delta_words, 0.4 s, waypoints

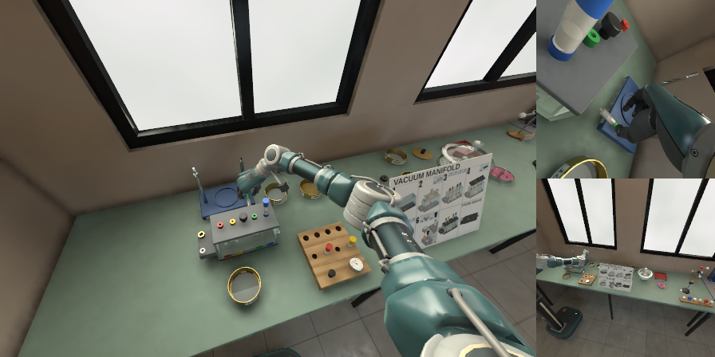R -80 617 501, -11 97 23, -92 -1 -39, 18, tips 15 24 125, 16 69 125, 6 43 74, -10 40 66, -21 39 59. Base. Head -12 46. Camera 703, 0 72 69, 100 0 0

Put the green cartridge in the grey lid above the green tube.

R down 24 near 3 tipaway 0 open 1t500501500i500499500m500500499r500500500l500500500 B500500500
